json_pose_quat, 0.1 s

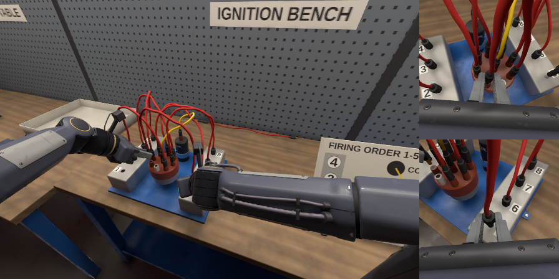R 417 54 1004, 66 24 -71, 34 -94 0, 19. L 500 223 1039, 51 -48 -71, -68 -73 0, 14. Base. Camera 59 2 1433, 80 1 -60, 1 -100 0
{"right": {"position": [0.417, 0.054, 1.004], "rotation": [0.066, -0.910, -0.159, -0.377], "gripper": 0.019}, "left": {"position": [0.500, 0.223, 1.039], "rotation": [0.139, 0.861, -0.338, 0.353], "gripper": 0.014}, "base": [0.000, 0.000, 0.000]}

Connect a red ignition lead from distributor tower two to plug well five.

{"right": {"position": [0.416, 0.054, 1.002], "gripper": 0.000}, "left": {"position": [0.501, 0.224, 1.038], "rotation": [0.142, 0.861, -0.338, 0.353], "gripper": 0.000}, "base": [0.000, 0.000, -0.001]}
